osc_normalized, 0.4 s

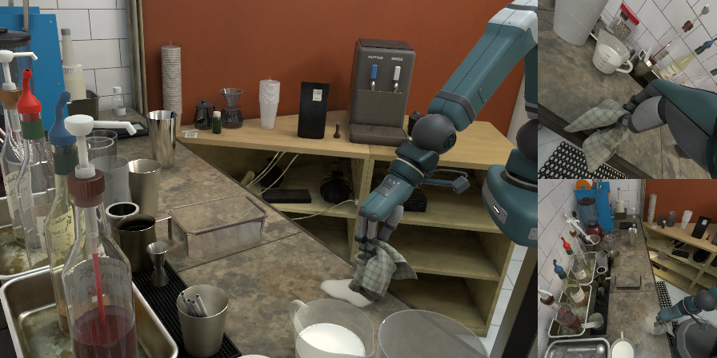R 423 387 985, 5 4 -100, 73 68 7, 0, tips 21 41 124, 22 56 127, 7 48 124. Camera 501 1145 1445, 14 -90 -41, -98 -18 5

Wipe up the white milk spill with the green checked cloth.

[-0.012, 0.016, -0.341, 0.010, -0.008, 0.009, 1.00, 0.000, 0.000, 0.000, 0.000, 0.000, 0.000, 0.000, 0.000, 0.000]
